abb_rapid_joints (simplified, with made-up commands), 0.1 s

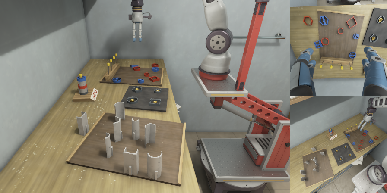R joints 27 17 106 0 57 -117, 714 -224 270, 0 0 -100, 0 100 0, 126, tips 18 -74 147, 18 74 147, -18 74 147, -18 -74 147. Torso joints 441. Base. Camera 672 1064 531, -1 -88 -48, -100 0 1
MoveAbsJ [26.7,17.1,106.1,0.0,56.8,-116.7], v10, fine, tool0;
g_MoveTo 126.1;
Set_thumb [18.4,-73.8,146.7];
Set_index [18.4,73.6,146.7];
Set_middle [-18.4,73.6,146.7];
Set_ring [-18.4,-73.6,146.7];
Set_torso [440.8];
Set_base [0.0,0.0,0.0];

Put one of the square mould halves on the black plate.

! wait
